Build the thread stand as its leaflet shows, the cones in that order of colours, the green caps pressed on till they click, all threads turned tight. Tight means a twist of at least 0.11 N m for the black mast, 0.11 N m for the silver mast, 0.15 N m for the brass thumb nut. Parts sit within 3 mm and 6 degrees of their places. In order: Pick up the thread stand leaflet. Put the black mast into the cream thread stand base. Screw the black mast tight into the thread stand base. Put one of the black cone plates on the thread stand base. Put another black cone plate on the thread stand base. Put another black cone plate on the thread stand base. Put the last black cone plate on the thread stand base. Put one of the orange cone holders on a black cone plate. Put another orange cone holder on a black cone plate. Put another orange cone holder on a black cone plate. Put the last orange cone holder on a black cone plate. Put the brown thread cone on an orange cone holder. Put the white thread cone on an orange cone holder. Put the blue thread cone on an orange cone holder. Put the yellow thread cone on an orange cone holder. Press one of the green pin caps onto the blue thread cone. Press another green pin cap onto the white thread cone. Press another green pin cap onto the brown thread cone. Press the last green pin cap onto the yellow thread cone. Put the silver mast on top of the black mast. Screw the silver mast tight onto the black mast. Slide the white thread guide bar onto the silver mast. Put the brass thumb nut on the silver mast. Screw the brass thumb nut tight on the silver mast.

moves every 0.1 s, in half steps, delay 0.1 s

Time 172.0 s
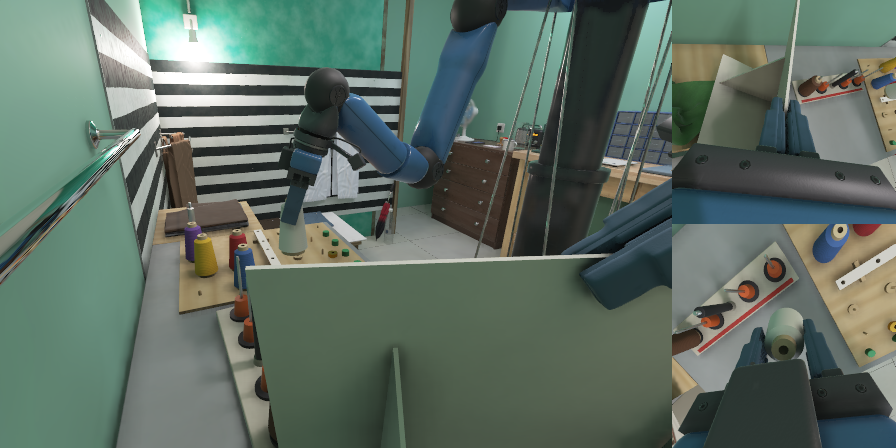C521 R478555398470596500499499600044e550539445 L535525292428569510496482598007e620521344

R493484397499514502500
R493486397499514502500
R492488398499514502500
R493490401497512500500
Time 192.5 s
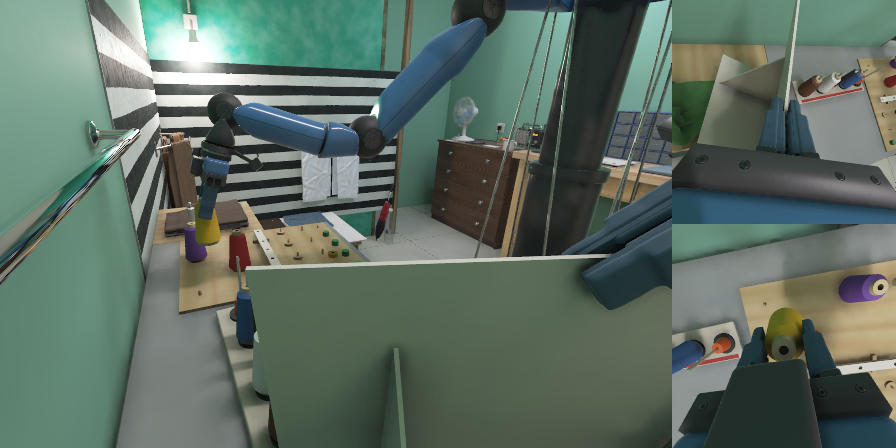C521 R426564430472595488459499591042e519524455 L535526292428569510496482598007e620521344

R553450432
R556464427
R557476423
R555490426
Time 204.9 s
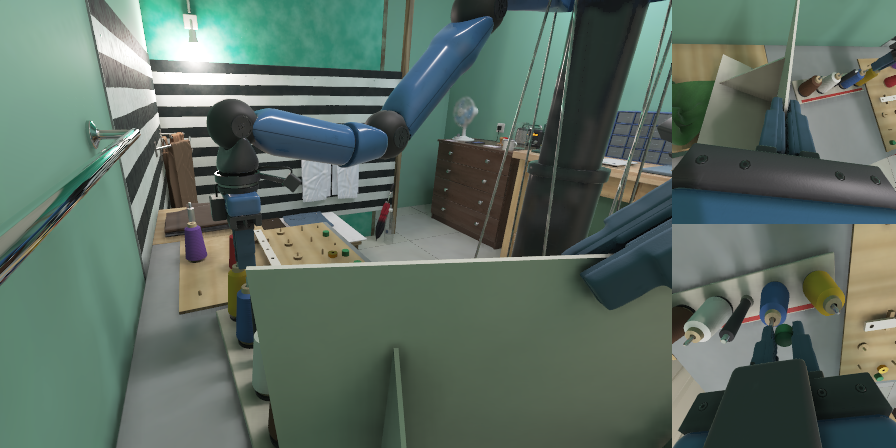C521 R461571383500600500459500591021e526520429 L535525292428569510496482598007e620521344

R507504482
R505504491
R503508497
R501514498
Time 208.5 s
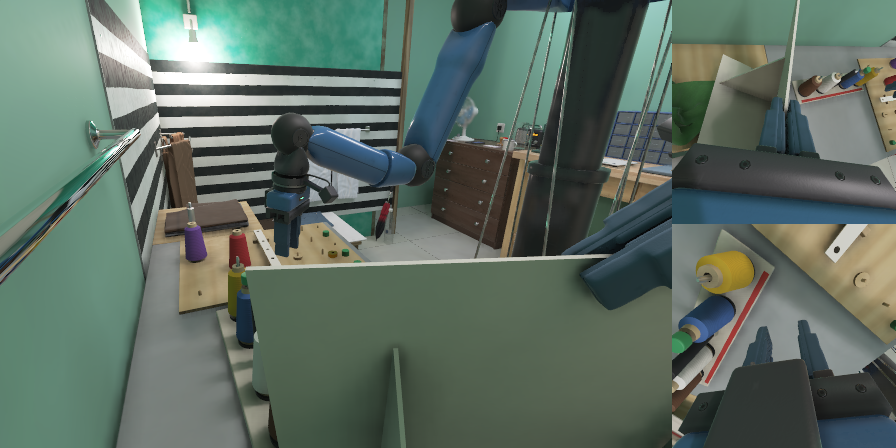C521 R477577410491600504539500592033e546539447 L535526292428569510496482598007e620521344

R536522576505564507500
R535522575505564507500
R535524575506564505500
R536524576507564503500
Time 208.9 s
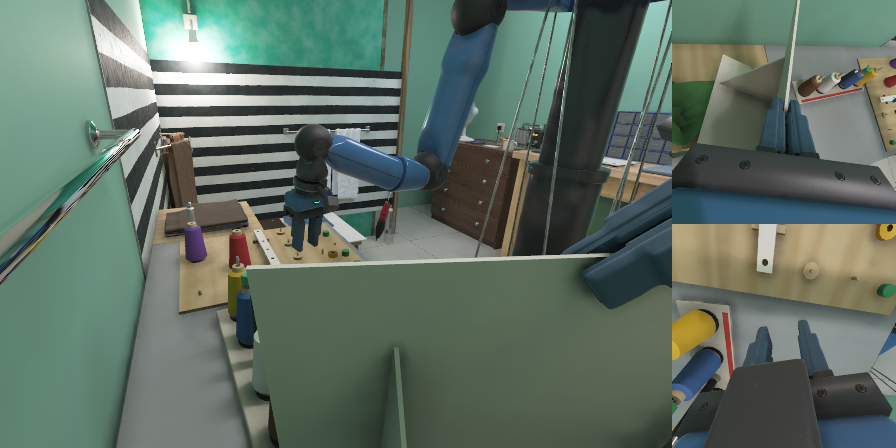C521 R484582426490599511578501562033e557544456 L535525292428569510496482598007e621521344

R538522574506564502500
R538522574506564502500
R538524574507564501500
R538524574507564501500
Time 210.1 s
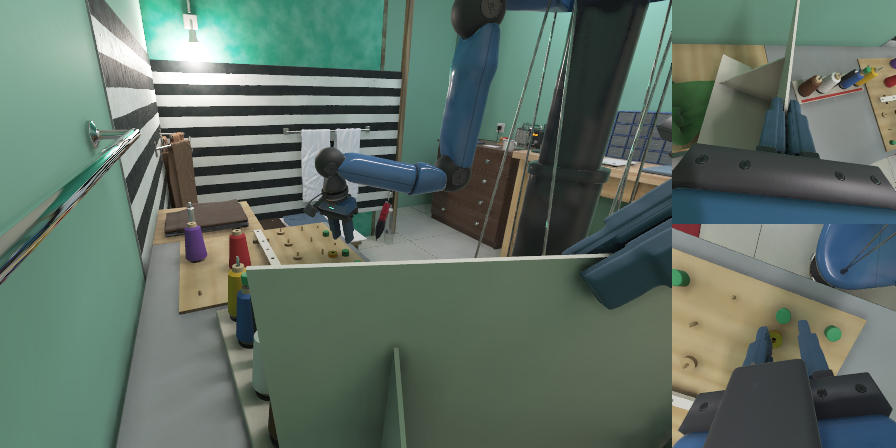C521 R507596470518596522578500437033e576547467 L535525292428569510496482598007e620521344

R505502509503508500500
R500500503
R500500500500500500500
hold
R502504501
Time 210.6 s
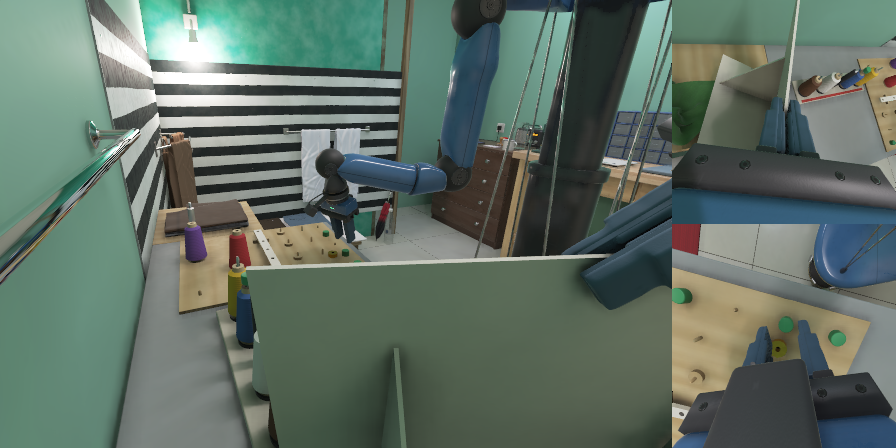C521 R508597472519596522574501433033e576547467 L535525292428569510496482598007e620521344

R502524504
R505544507
R505548507
R505542504
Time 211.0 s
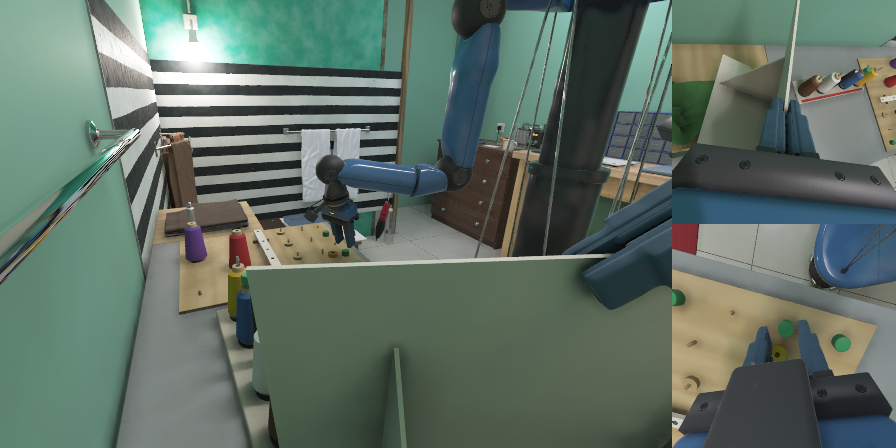C521 R509602473520595522574500433033e577547467 L535525292428569510496482598007e620521344

R503524503
hold
hold
R500498500500500500467
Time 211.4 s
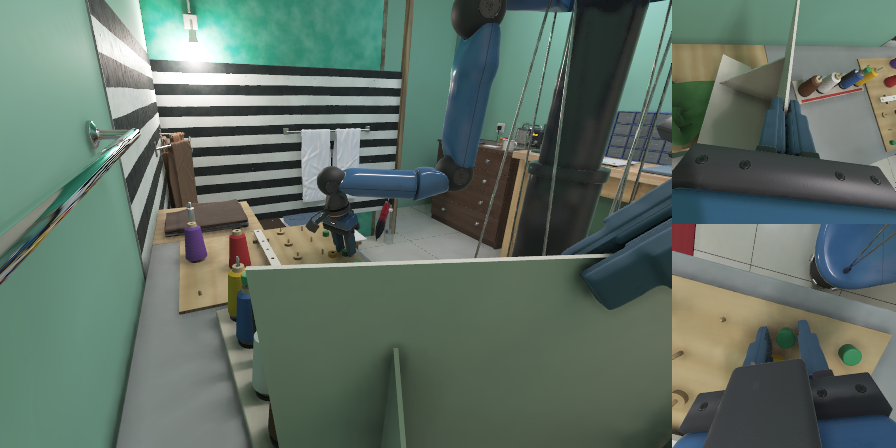C521 R509608473519596522574501433033e578547467 L535525292428569510496482598007e620521344

hold
R502500501
R502500501
hold
hold
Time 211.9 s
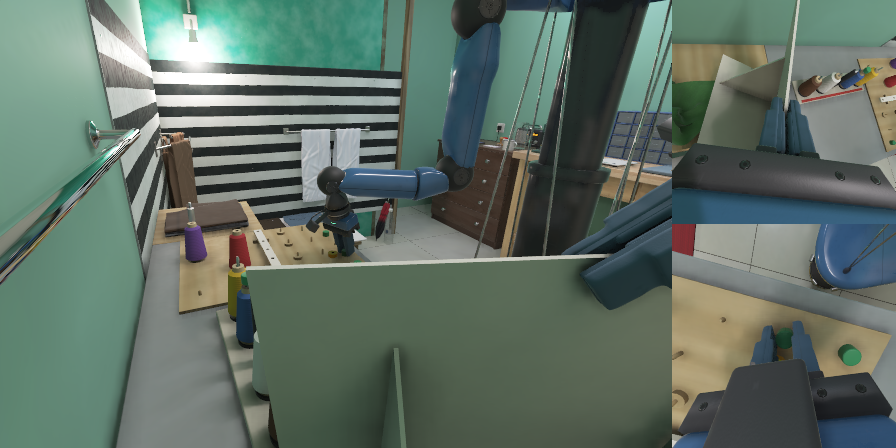C521 R509608473519596522574500433021e578547467 L535525292428569510496482598007e620521344

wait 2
R500476500
R500454497500498500500
R495456481500486500500
R492470462500474500500
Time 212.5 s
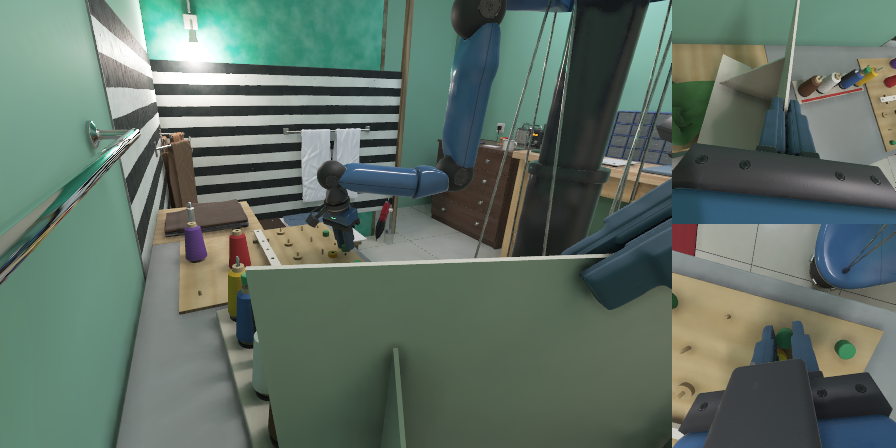C521 R509603473519596522575501434021e578547467 L535525292428569510496482598007e620521344

R488480454500468500500
R486484450500464500500
R486486450498464499500
R486486450498464499500
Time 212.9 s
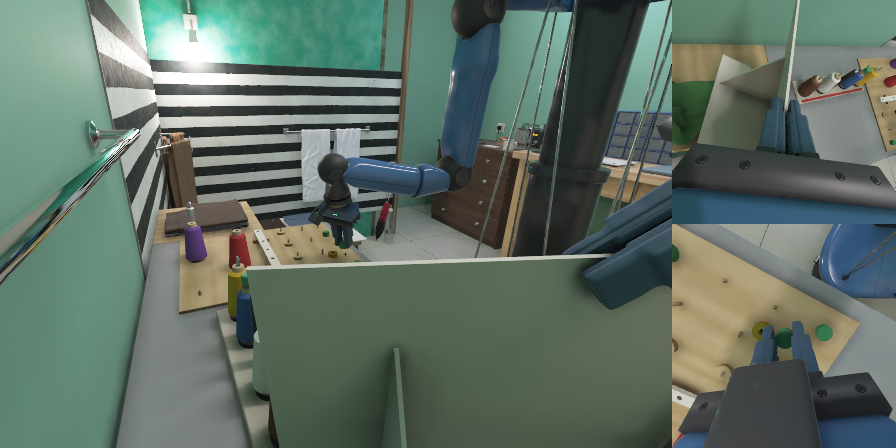C521 R507598463513595527589501453021e577547467 L535525292428569510496482598007e620521344

R486486450500464500500
R486486450500466500500
R486486450500466500500
R486486450498464499500
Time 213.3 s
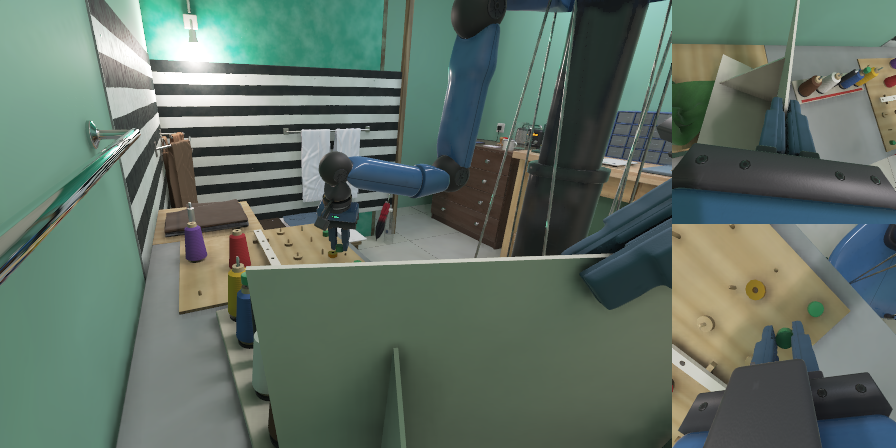C521 R504595452506595530598501480021e574547465 L535525292428569510496482598007e620521344

R486486450498464499500
R486486450500464500500
R486486447499464502500
R486486447499466502500
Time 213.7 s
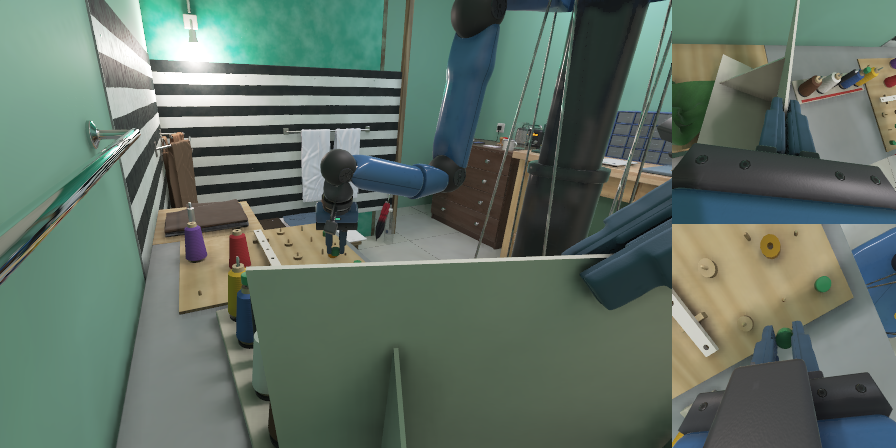C521 R500592440498595530600500508021e570546463 L535525292428569510496482598007e620521344

R488484449500466500500
R488484449498464499500
R488486449498464499500
R486486447500464500500
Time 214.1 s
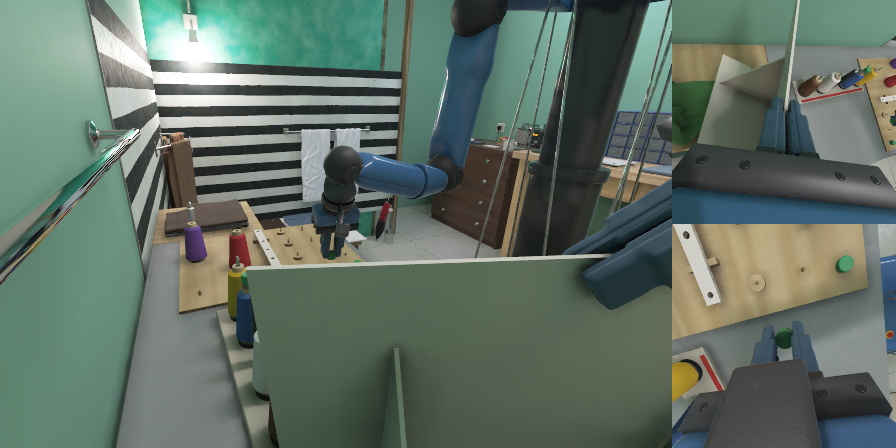C521 R497588428489595528594500535021e567546459 L535525292428569510496482598007e620521344

R486486447500464500500
R486484447500466500500
R488486449500466500500
R486486447500464500500
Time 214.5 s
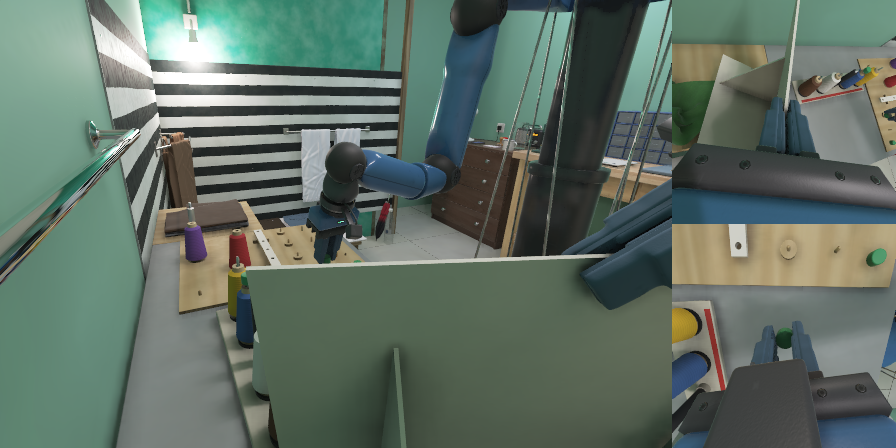C521 R494585416482595525581500559021e564545454 L535525292428569510496482598007e620521344

R486484447498464499500
R488484449498464499500
R489486447500464500500
R489486447499464502500
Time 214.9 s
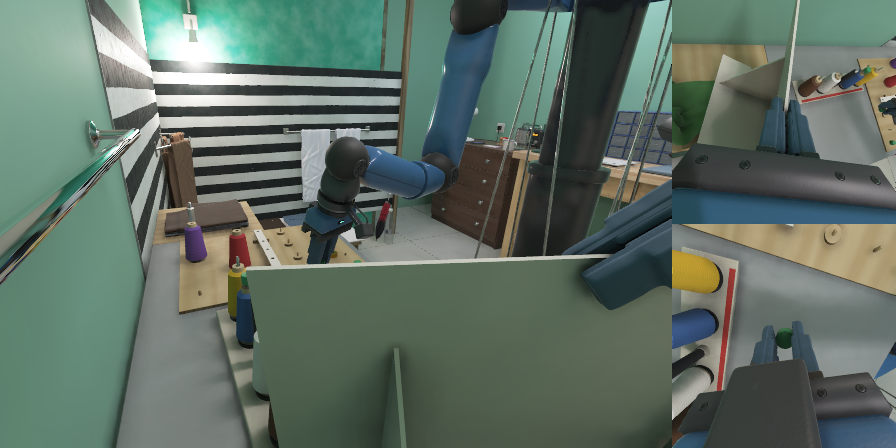C521 R491582404477595519561499579021e560543449 L535525292428569510496482598007e620521344

R489484447499464502500
R487484446500466500500
R487486446500466500500
R489486447498464499500
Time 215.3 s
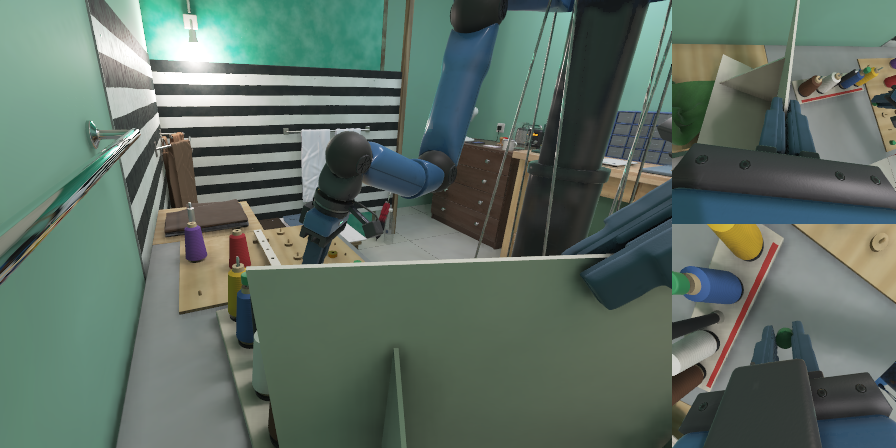C521 R488579392472595512537500593021e557541443 L535525292428569510496482598007e620521344

R489484447498464499500
R489484447500464500500
R489484447500464500500
R490484446500464500500
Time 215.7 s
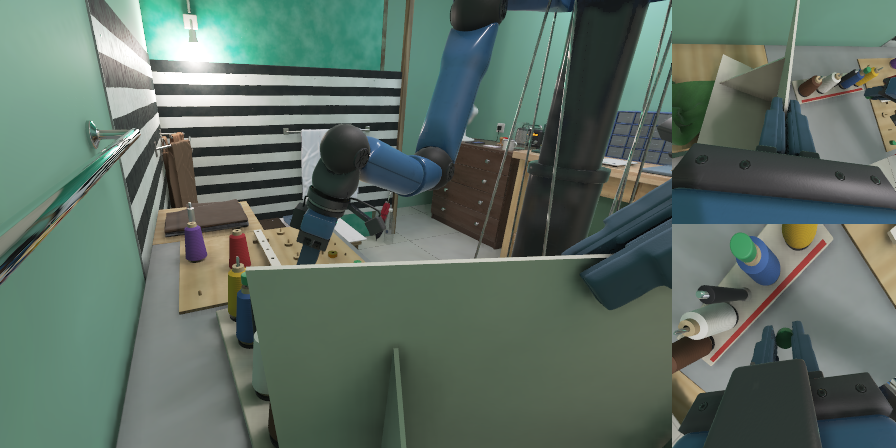C521 R486576380470595504510499600021e553538437 L535525292428569510496482598007e620521344

R488486444499464502500
R484486446500466500500
R480484445498468499500
R474486446498468499500
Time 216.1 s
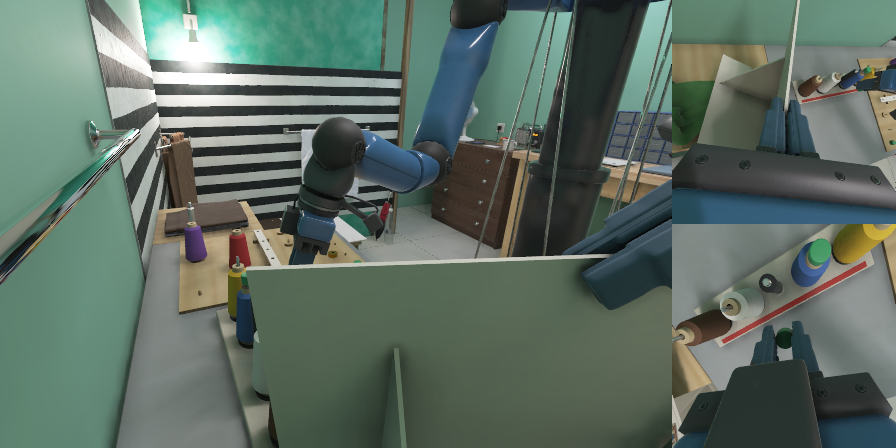C521 R483573367470595496482499598021e549534431 L535525292428569510496482598007e620521344

R469488452499474502500
R469490459499480502500
R473492470500486500500
R478494482500492500500
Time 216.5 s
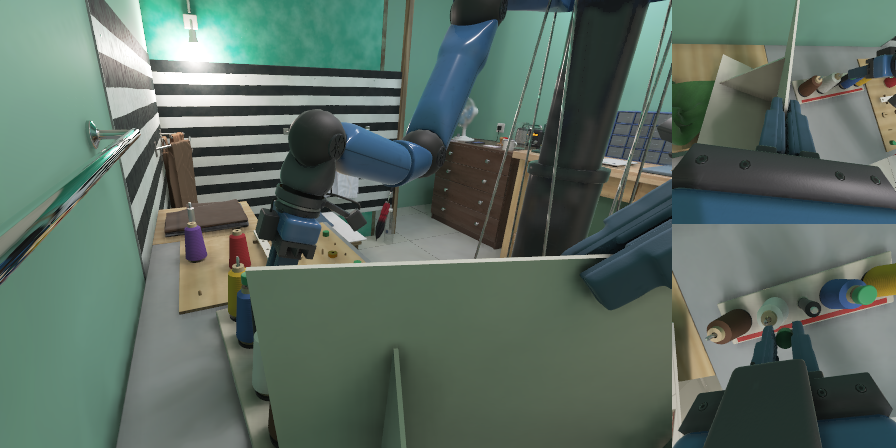C521 R476571356472595489463499593021e543528424 L535526292428569510496482598007e620521344

R488496493
hold
R502498501
hold
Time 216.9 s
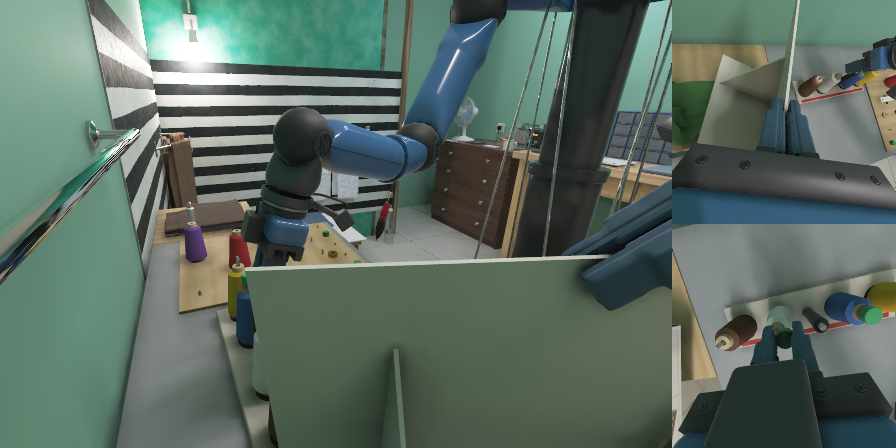C521 R473570354473595489459499591021e540525421 L535526292428569510496482598007e620521344

hold
hold
R505502491
R509504482
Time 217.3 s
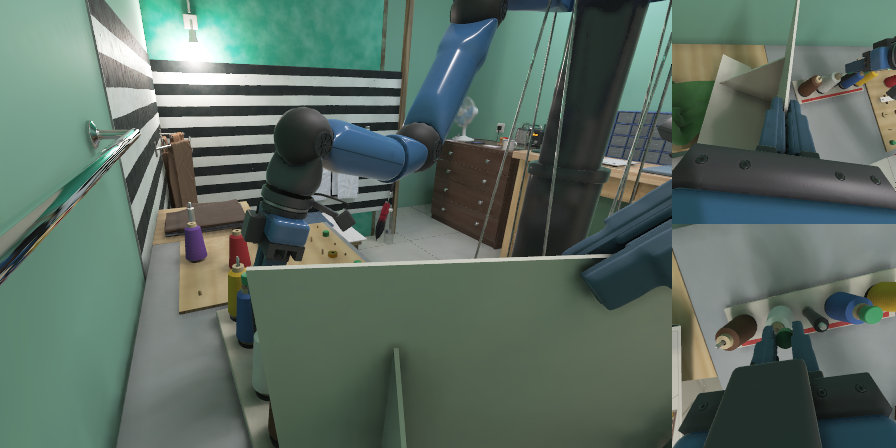C521 R474570353473595489459499591021e540525421 L535526292428569510496482598007e620521344

R508504483
R505504491
R503508497
R502514501
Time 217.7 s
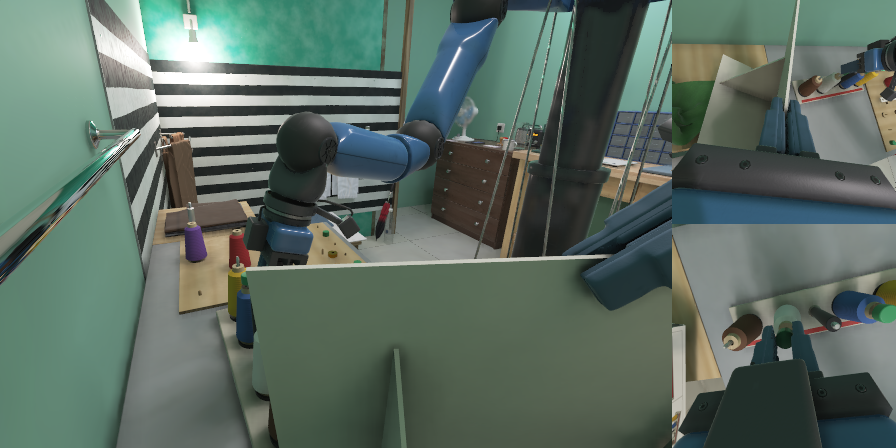C521 R475571350472595489459499591021e540523419 L535526292428569510496482598007e620521344

R502518501
R502518501
R502518501
R500516500
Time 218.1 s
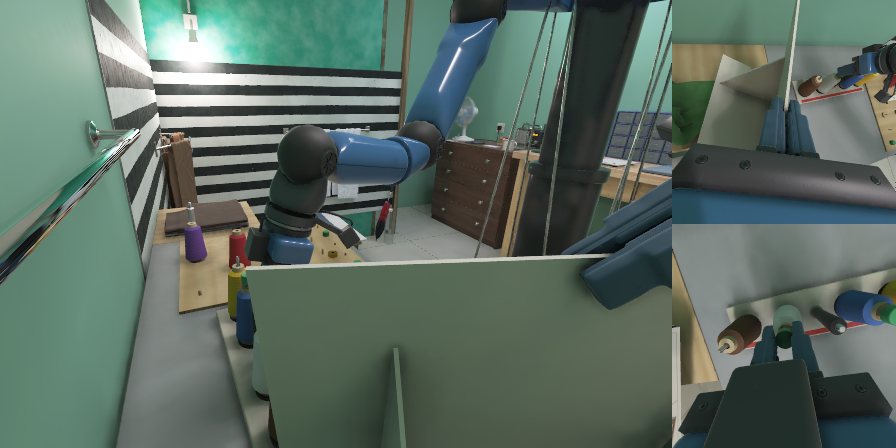C521 R475576350473595489459499591021e541524420 L535525292428569510496482598007e620521344

R499514502
R499516502
R499518502
hold
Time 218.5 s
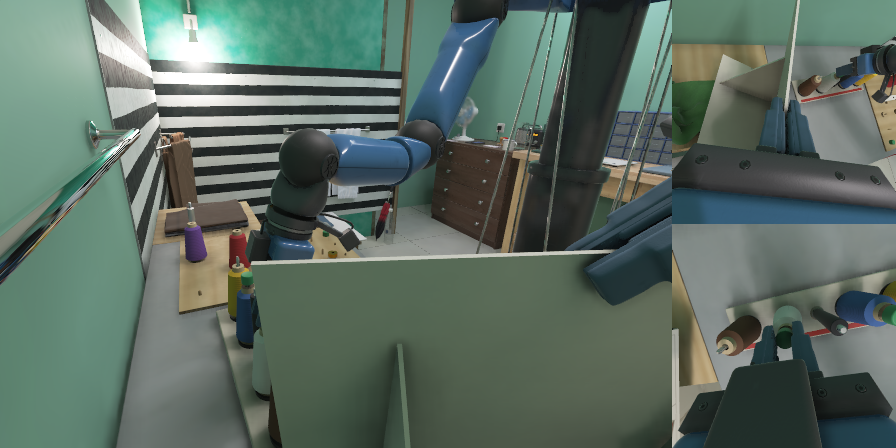C521 R475576350472595488459499591021e541524420 L536525292428568510496482598007e621521344

hold
R502506501
R502494501
R502492501
hold
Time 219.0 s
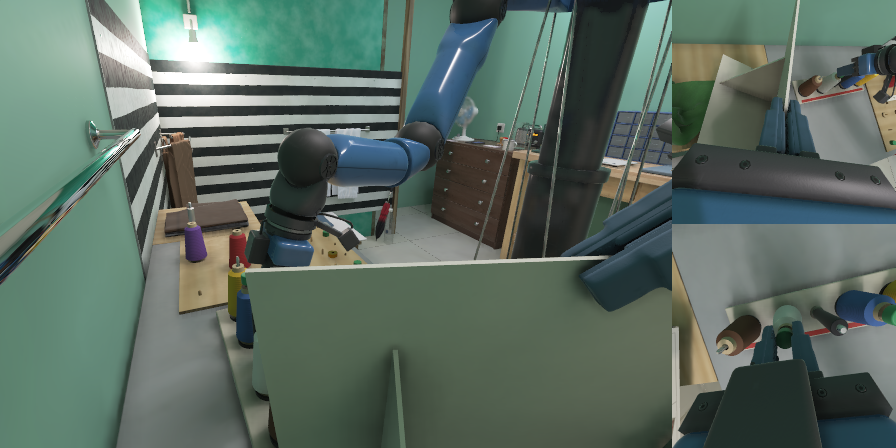C521 R475576350473596489459499591021e541524420 L535526292428569510496482598007e621521344

hold
hold
R500492500500500500512
hold
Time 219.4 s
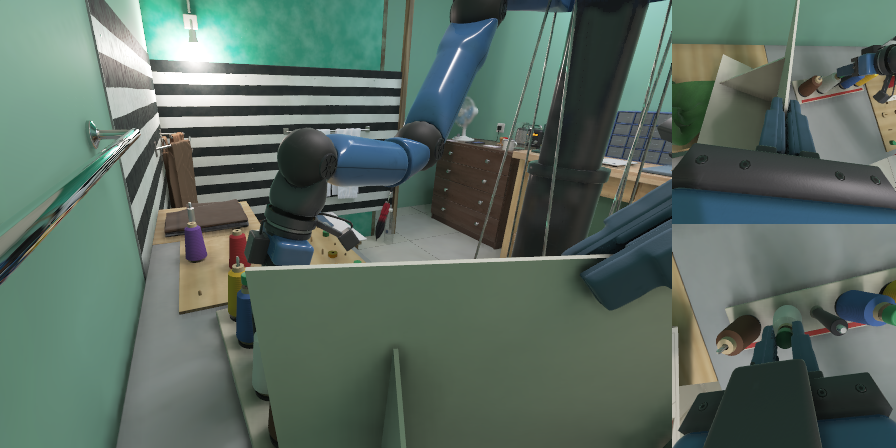C521 R475576350473596489459499591021e541524420 L535526292428569510496482598007e620521344

hold
hold
hold
hold
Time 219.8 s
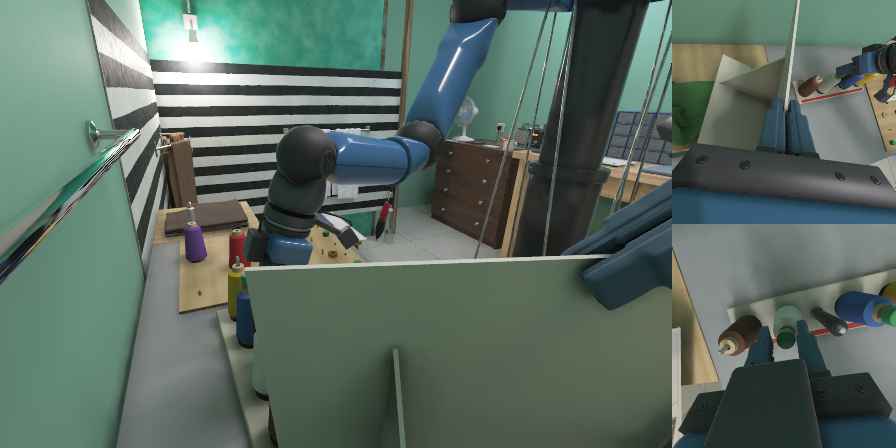C521 R475575350473595488459499591033e541524420 L535525292428569510496482598007e620521344

hold
hold
hold
hold
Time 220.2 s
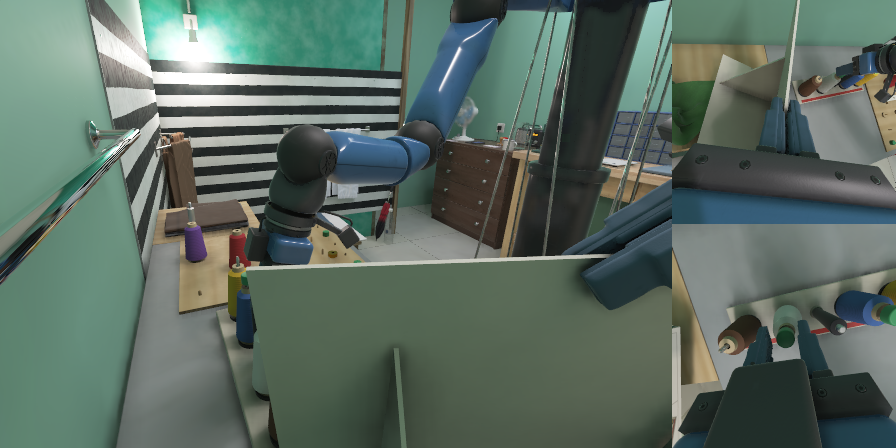C521 R475575350473596489459499591033e541524420 L535526292428569510496482598007e621521344

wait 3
R502498501
hold
hold
R513474516500504500500
R525454533499512502500
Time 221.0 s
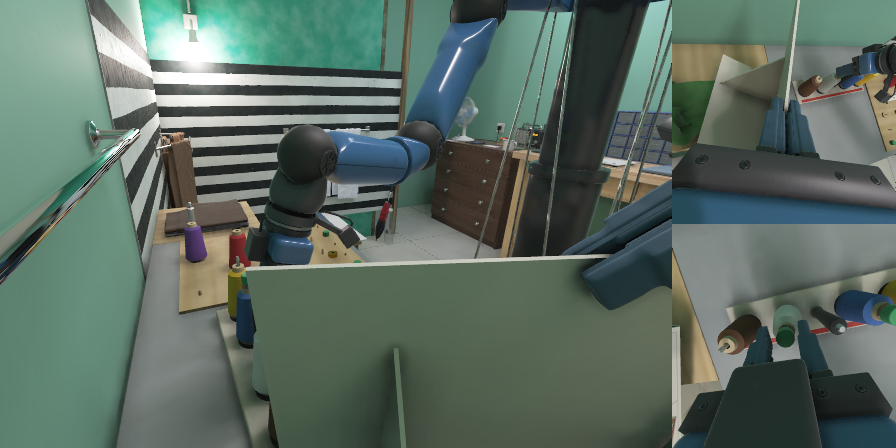C521 R475575350473596489459499591033e541524420 L535526292428569510496482598007e620521344

R532476559499524502500
R534510585500538500500
R534526595501544498500
R533526596500544500500
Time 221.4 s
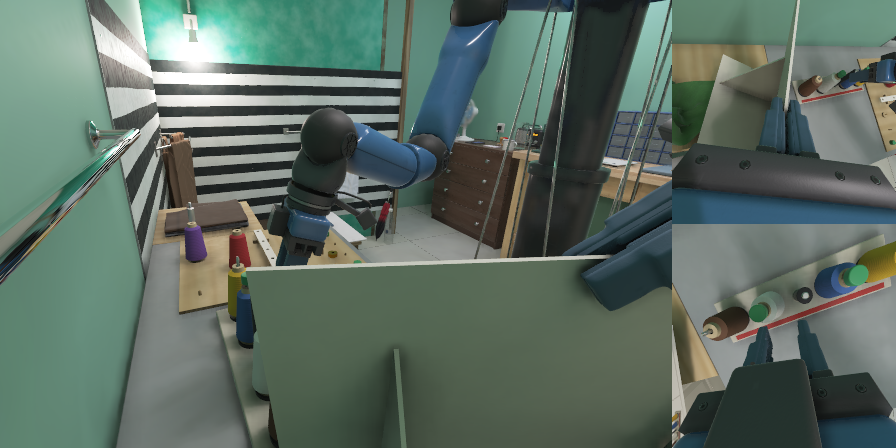C521 R481571363470595493476500597033e547532428 L536526292428569510496482598007e620521344

R534526597500544500500
R536528596500546500500
R536526596500546500500
R537526594501544498500
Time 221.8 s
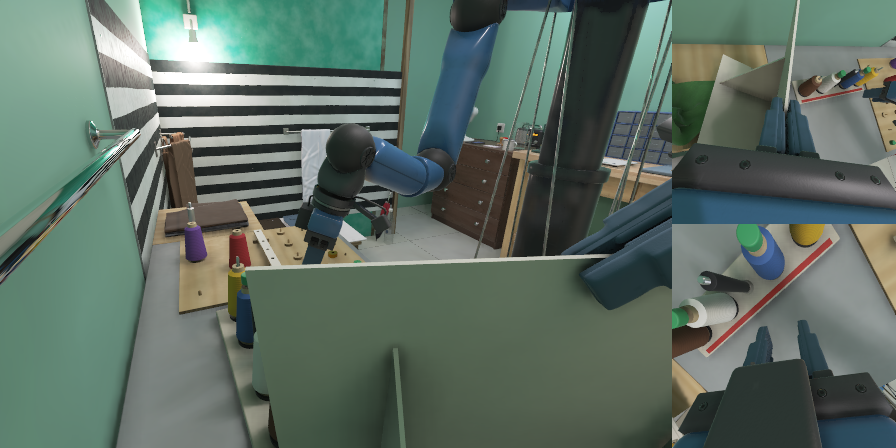C521 R489577384470595503510500599033e557540441 L535526292428569510496482598007e620521344

R537526594501544498500
R536526596500544500500
R535526593500544500500
R537526594502544501500
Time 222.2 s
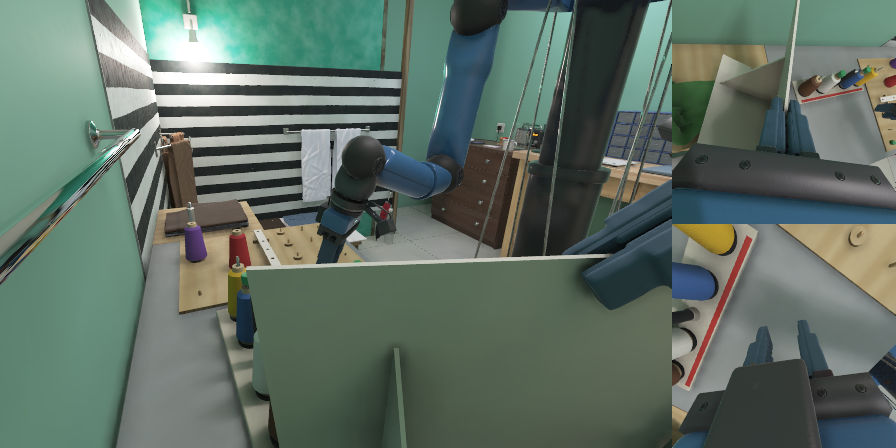C521 R497583405473595512543501590033e566545454 L535525292428569510496482598007e621521344

R537526594502542501500
R535524593501542498500
R538524593501544498500
R538526590500544500500
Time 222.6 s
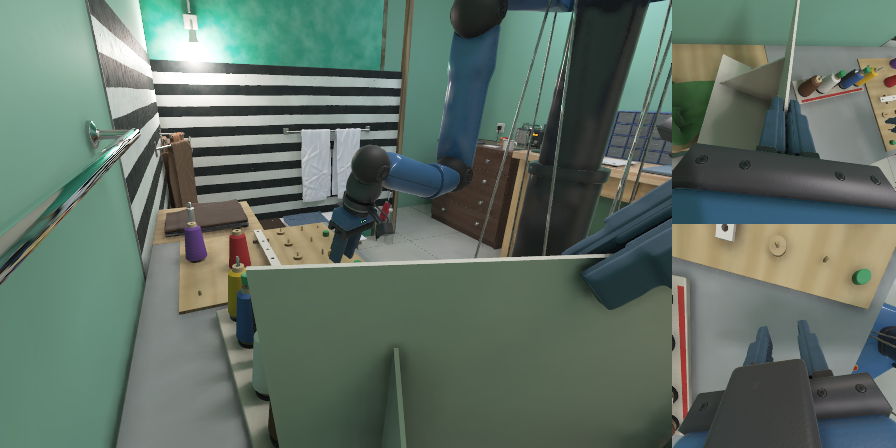C521 R505589426479595521570500571033e576547465 L535525292428569510496482598007e620521344

R534524585500540500500
R531522579500536500500
R527518565502530501500
R522514552502524501500
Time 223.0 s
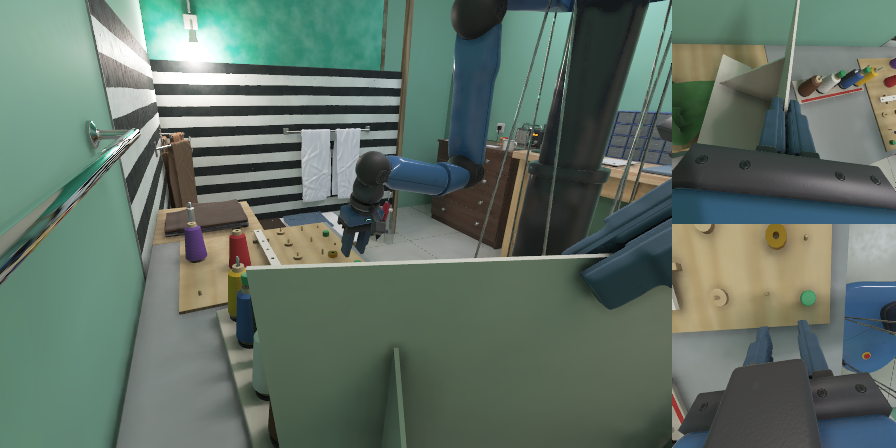C521 R512594445486596526589500546033e587546473 L535525292428569510496482598007e620521344

R517510537500518500500
R511506524500512500500
R504502514503506500500
hold
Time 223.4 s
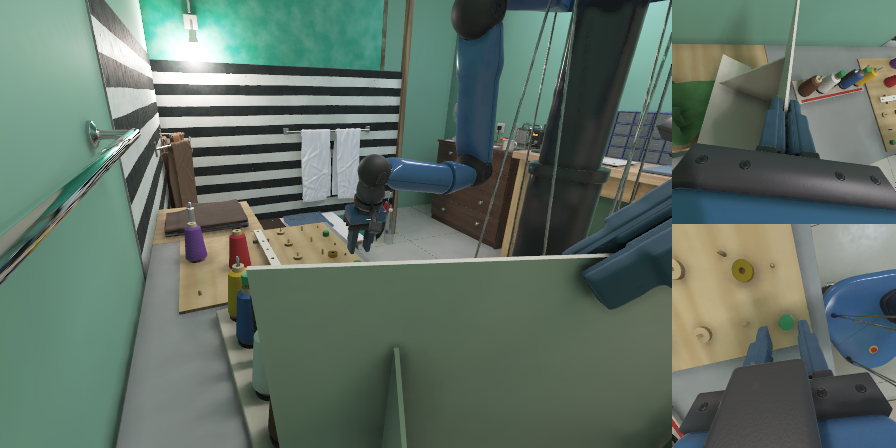C521 R516597454490596528595501532033e593545475 L535525292428569510496482598007e620521344

R500500500500500500500
hold
R500502500
R499524504
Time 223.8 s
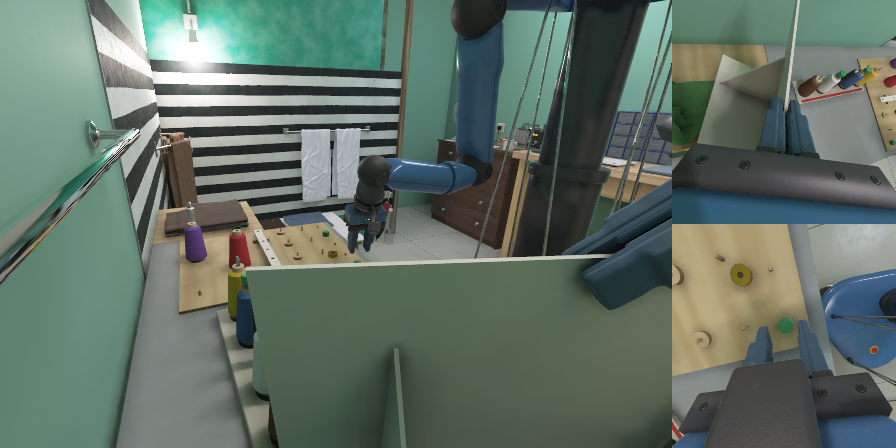C521 R516597454490595528595500531033e593546475 L535525292428569510496482598007e620521344

R498546506
R498548506
R498542506
R499524504
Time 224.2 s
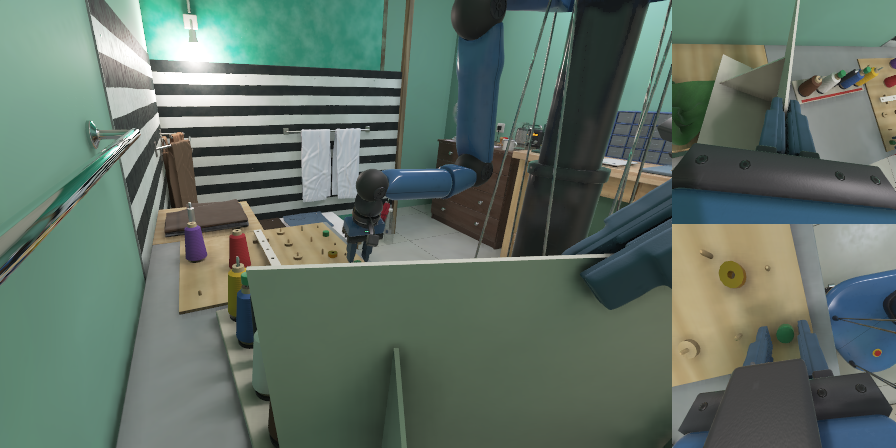C521 R516606455491595529595500531033e593546474 L535525292428569510496482598007e620521344

hold
hold
R502498501500500500467
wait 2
R500500500
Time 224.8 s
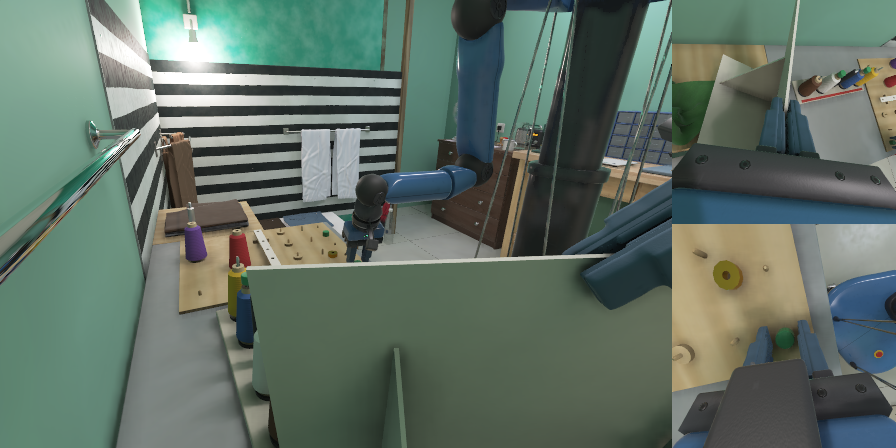C521 R516608456491595528595500531033e593546474 L535525292428569510496482598007e620521344

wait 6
R499500502
hold
R500500500
hold
hold
R500476500
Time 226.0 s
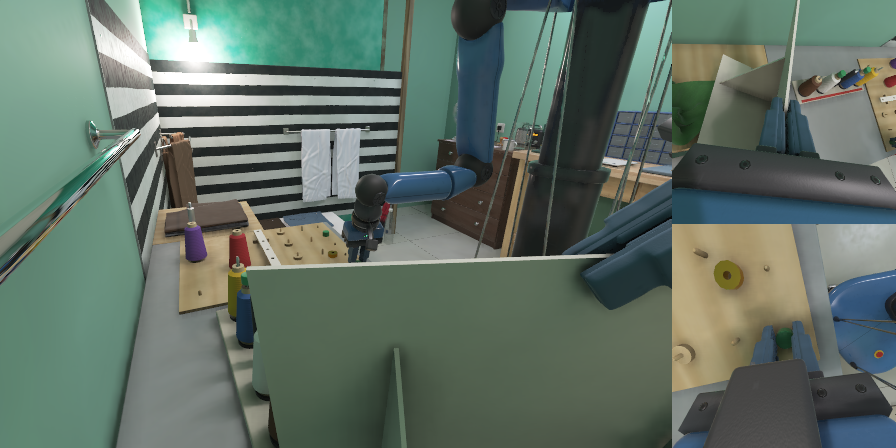C521 R516608456491595529595500531021e593546474 L535525292428569510496482598007e620521344

R498452493500496500500
R489450466500484500500
R480456435500474500500
R476462419500468500500
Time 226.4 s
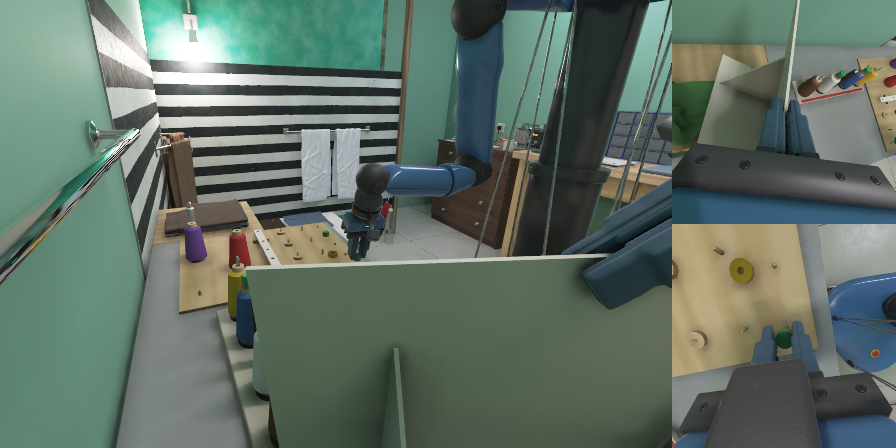C521 R515600452489595528593500536021e591546474 L535525292428569510496482598007e620521344

R475466413500464500500
R474468412498462499500
R475468413498462499500
R475466413498464499500
